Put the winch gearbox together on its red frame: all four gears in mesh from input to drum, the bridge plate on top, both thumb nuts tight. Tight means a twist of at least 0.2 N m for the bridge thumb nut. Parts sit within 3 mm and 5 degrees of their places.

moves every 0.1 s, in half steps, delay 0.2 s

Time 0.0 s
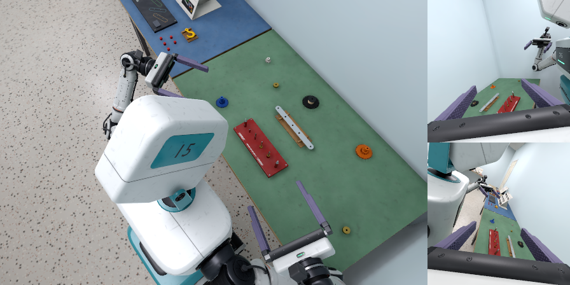C564 R529676299474529592587466535128e568728247 L478690399591507460459508409128e386742388

hold
B500500502
B501500508
B502500516
B502500525
B502500533
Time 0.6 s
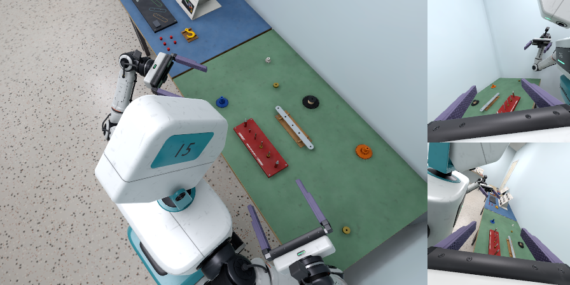C564 R529676301473529592586466537128e569728248 L476690400592507461461508408128e385742387

L498500500 B503500540
R500500502 B504500547
B505500554
L498500500 B506500560
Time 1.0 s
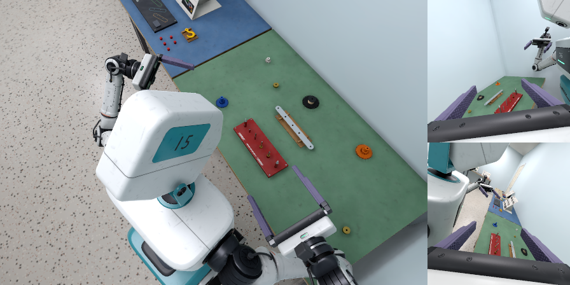C564 R528676309463529588582466546128e573728260 L465690402595507471471508405128e377742381

B506501565
B506501570
B506501574
B506500577
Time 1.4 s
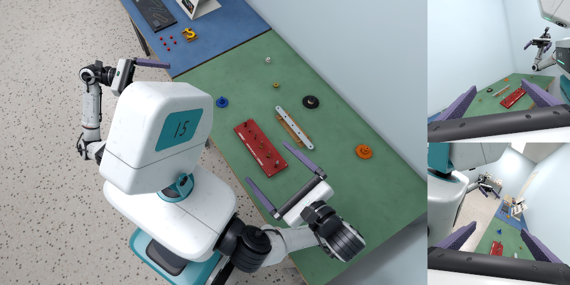C564 R525676325447529580572466560128e578728284 L445690405599507489489508401128e364742368

R500500500 B507500580
B507500581
B507501582
B507501582
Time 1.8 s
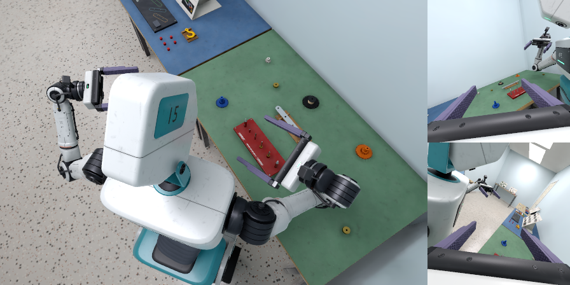C564 R516676343430529565556466576128e578728315 L420690401599507513513508401128e350742347

B507501582
R500500500500500500500 L500500500 B507500580
B507500578
B506500574
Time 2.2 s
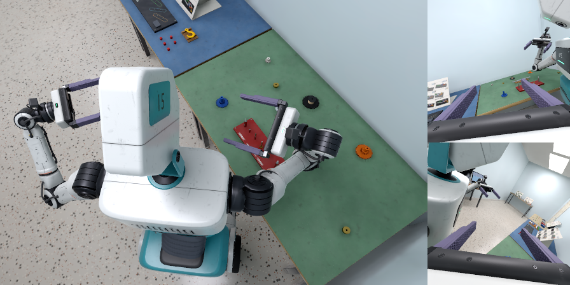C564 R503676360416529545535466587128e570728347 L396690392592507537537508407128e341742322

B506501570
B506501566
B505500561
B504500554
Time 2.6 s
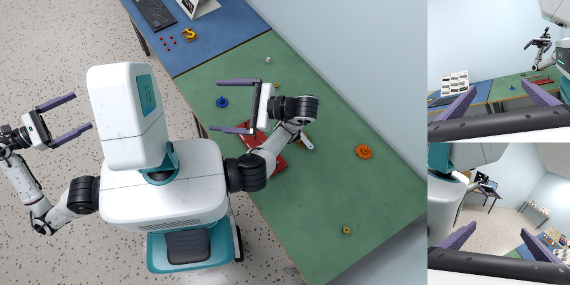C564 R488676371408529525515466593128e556728374 L376690379582507557556508418128e339742298

B504500547
L500500502 B504500541
B503500533
R502500500 B502500525
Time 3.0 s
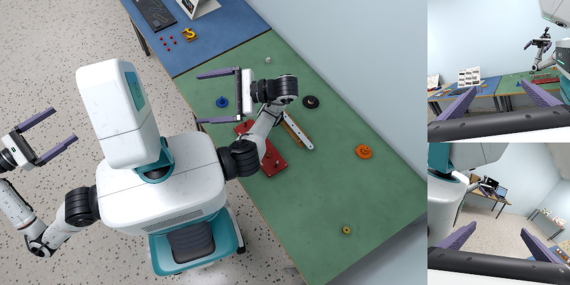C564 R476676377405529511500466594128e541728392 L364690367572507569569508428128e340742280

L502500500 B501500517
R502500500 L502500502 B501500510
B504500503
B514500499
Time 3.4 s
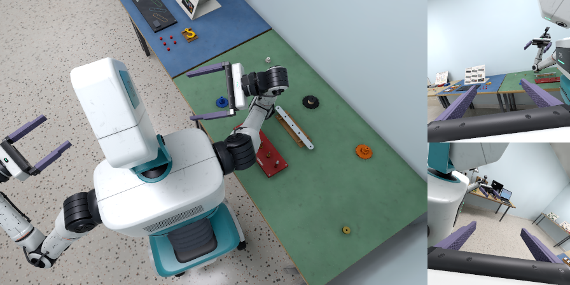C564 R471676379404529504493466594128e534728400 L360690362567507574573508433128e342742272

B528500499
B542500499
B552500499
B558500499
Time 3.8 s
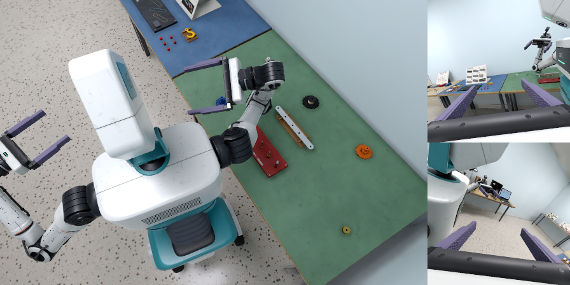C564 R468676386404529504494466594128e531728405 L357689369567507574574508433128e340742277

B559500499
B556500499
B550500499
B540500499
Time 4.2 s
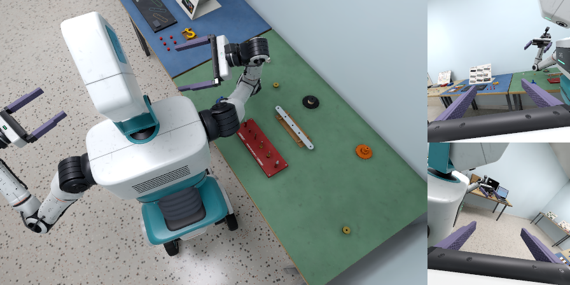C564 R459676410404529505494466594128e523728428 L348690393567507574573508432128e331742300

B527500499
B512500500
B501500498
B498500492
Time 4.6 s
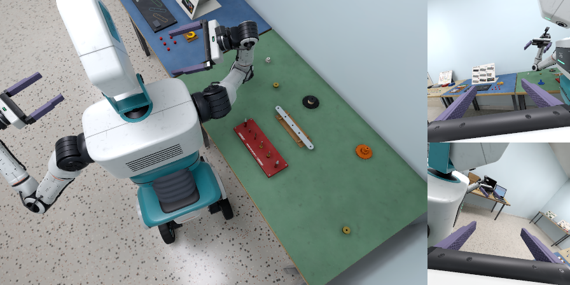C564 R454676425404529504494466594128e517728444 L343690409568507573573508432128e325742317

B499500484
B500500476
B501500470
R502500498 L502500500 B501500463
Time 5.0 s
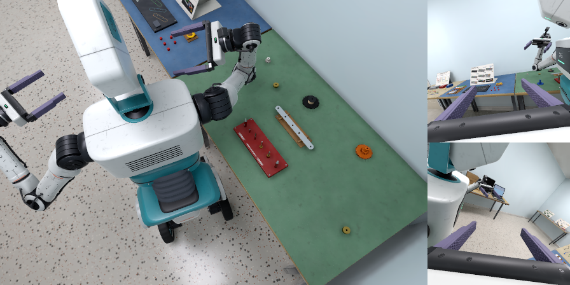C564 R457676424405529508497466594128e519728443 L345690411570507571571508430128e324742320

B501500457
B500500451
B500500445
B500500440
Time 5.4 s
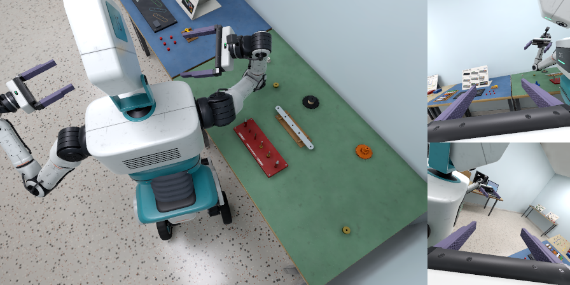C564 R466676421406529519508466594128e529728434 L353690422578507562562508422128e321742333

B500500435
B500500431
L502498500 B500500427
R500500500500502500500 B500500424
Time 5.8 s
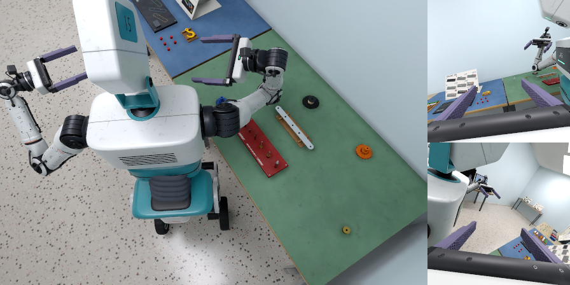C564 R479676415412529536526466590128e542728416 L369690437588507547546508412128e320742354

B500500421
L500500500 B500500419
B500500417
L500500500500500500500 B500500416
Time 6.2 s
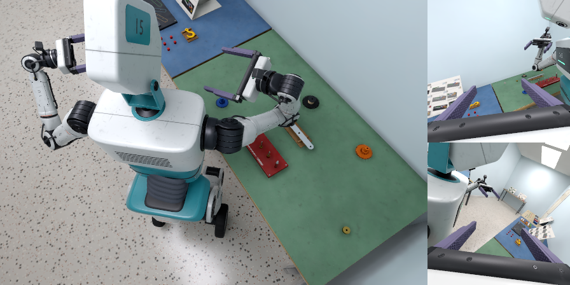C564 R493676404423529557547466581128e555728390 L391690451597507525524508403128e325742381

L500500500 B500500416
B500500417
B500500418
B500500419
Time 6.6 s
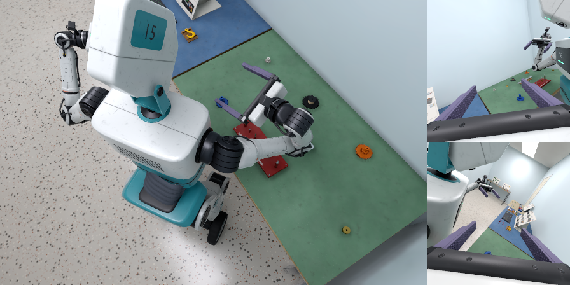C564 R505676388440529575566466567128e562728360 L419690459600507499499508400128e337742409

B500500421
B500500425
R500500500 B500500428
B500500432
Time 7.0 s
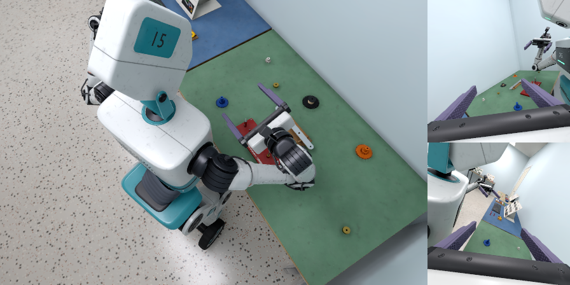C564 R513676371460529587580466549128e561728329 L446690461597507475474508404128e354742433

B500500436
L498500500 B500500442
B500500447
R500500500500498500500 B500500453
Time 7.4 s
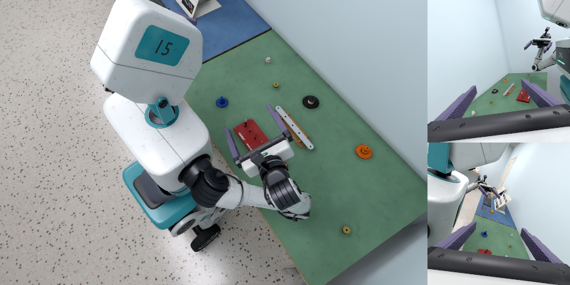C564 R515676356478529593588466531128e554728304 L468690457590507456456508411128e374742448

B500500459
R500500502 B500500465
L498500502 B500500472
B500500479
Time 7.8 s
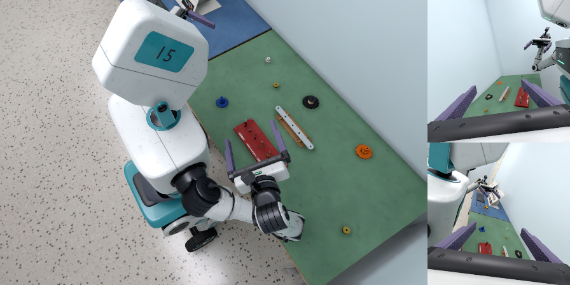C564 R516676345490529595592466520128e546728288 L483690452583507444444508418128e389742457

B500500486
hold
hold
hold
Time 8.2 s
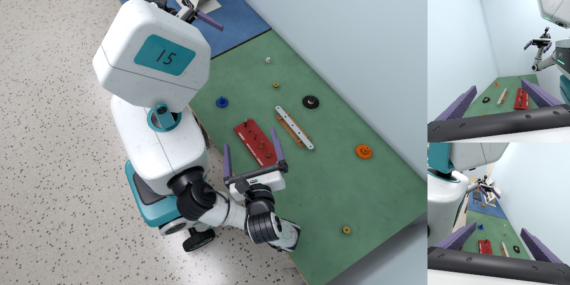C564 R515676341496529596593466514128e542728281 L488690450579507440439508421128e396742460

hold
R518512508496504504472e488512484 L522516503500496510472
R540526517490508510500e475522463 L546534507499494520500
R561542524486514514500e460524439 L568550512501490530500
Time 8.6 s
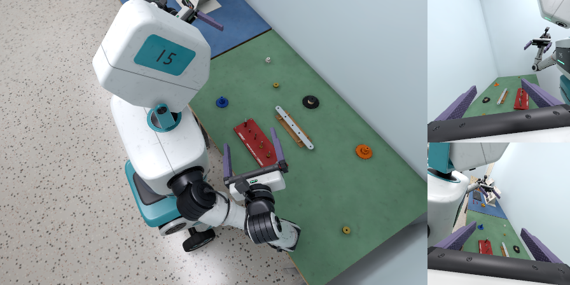C564 R516676341496529596593466514128e542728281 L489690450580508440440508421128e396742460

R577550530484518516500e456514427 L584562518501486536500
R587554532484520518500e467504445 L589570522501482540500
R587554532484522518500e485498474 L587570526501478542500
R575548526486520516500e496496490 L573560526501480536500
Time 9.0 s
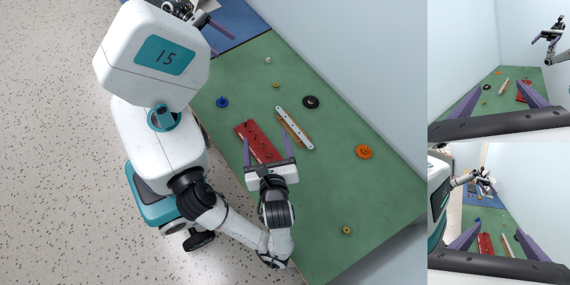C564 R530686347502540592597478508100e534732269 L505702453580527446446494416100e395732467

R562538518488518512500e502494494 L557548525501482530500e517420538
R556532515490516510500e504492498 L549544525501482526500e533452529
R558532517490516510500e506490500 L549544527501480526500e556488519
R562536518488518512500e508488502 L553546531501476530500e576512516
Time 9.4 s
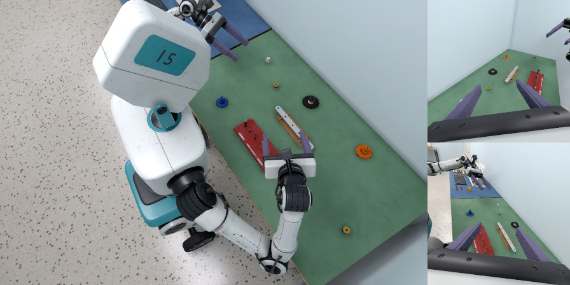C564 R545696352508550586599489497100e533731266 L519714458576548457460482410100e398713478

R564536516488520512500e512488504 L557548533503476532500
R574540518488522512500e514488510 L563554540505470536500
R586546520486526514500e520486519 L571560552505462542500
R592550520484530516500e521488523 L572558562509454546500
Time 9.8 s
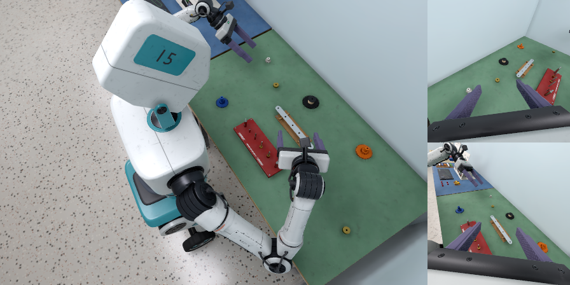C564 R559704356514559579599497484100e535729266 L531725465569565470481476405100e414714482

R594550518484532516500e523488529 L572556570511448548500
R592546516486532514500e523486535 L566544574515442546500
R592544514486532512500e523488539 L560532576519440545500
R592542512488532510500 L542526559517452534500
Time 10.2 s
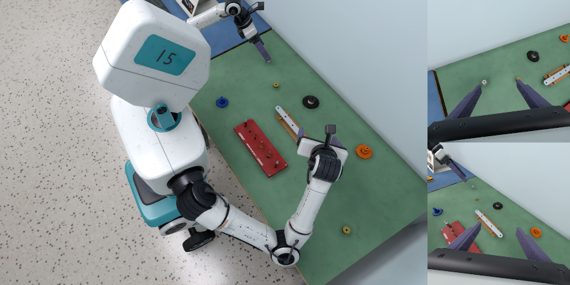C564 R578714360523570568593505463100e540725272 L547737479548587495523482404100e443712480

R590542512488532510500 L521530535511472520500
R588538512488534510500 L508524516508488508500
R588534510488534508500 L502512506
R588534506488534506500
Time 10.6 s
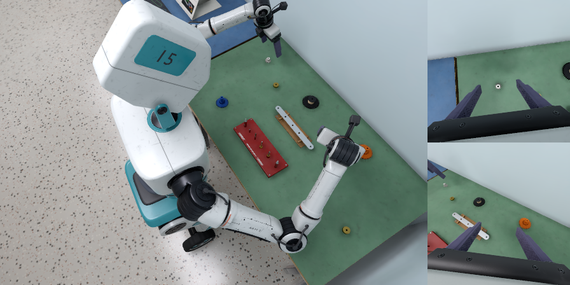C564 R598724363530579553581508442100e545722280 L554743489526595515552499414100e466705472

R588532506490536506500 L500500500
R586528506490536504500
R586526506490536504500
R584524506490536502500
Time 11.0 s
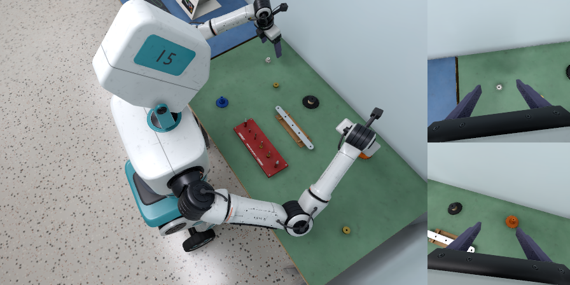C564 R617732364537585537563507423100e549717292 L554744490526595516552500415100e466705472

R578524504490534500500
R558526503492526498500
R534530503496516498500
R516522502
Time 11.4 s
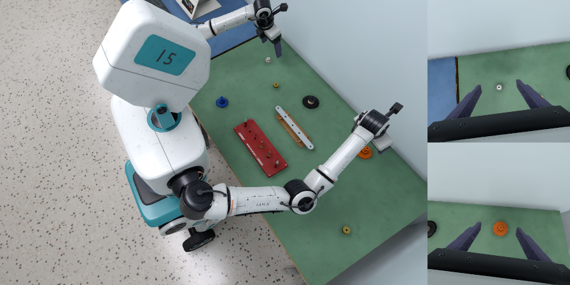C564 R634738365542588520542501409100e552708306 L554744490526595516552500415100e466705472

R506510502 L500500500500498500500
hold
hold
hold
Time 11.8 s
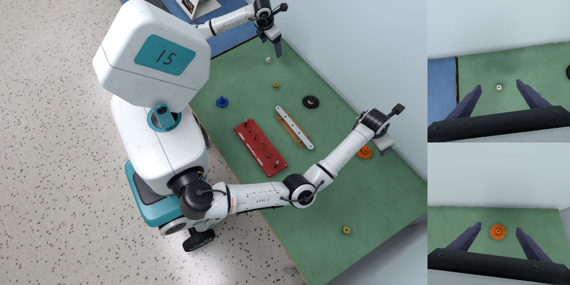C564 R637742365543588517538500407100e552707310 L554744490526595517553500415100e466705472

L496524500500500500460
L492550500500500500460
L492564502500500500460
L496564500
L498552500
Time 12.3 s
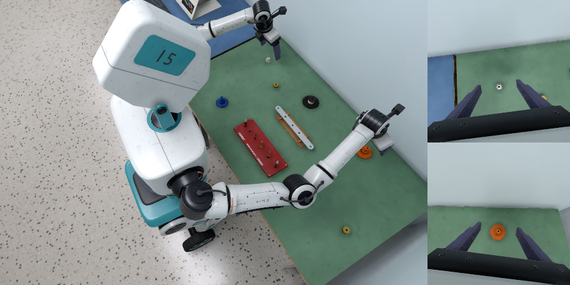C564 R638742365544588517538500407100e552707310 L553749490526595517553500415100e464708472

L500534500500500500460
L500516500500500500471
hold
hold
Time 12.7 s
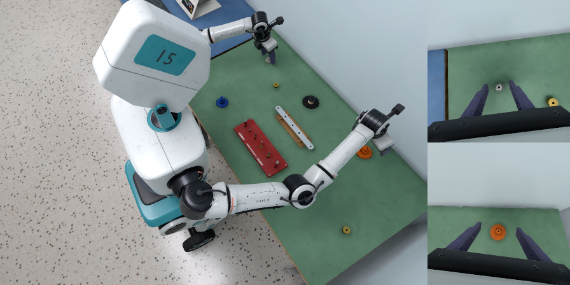C564 R638742365544588518538500407100e552707310 L553760490526595517553500415060e462713472

hold
hold
hold
L500500500500500500469
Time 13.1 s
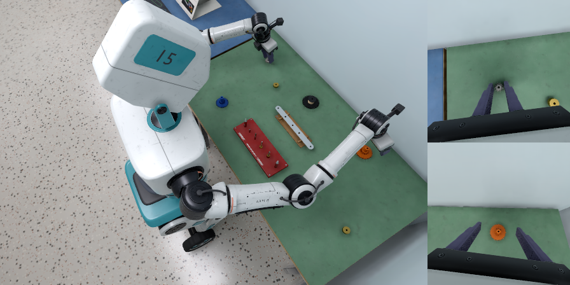C564 R637742365544588518538500407100e552707310 L553761490526595517553500415031e462713472

hold
hold
hold
hold
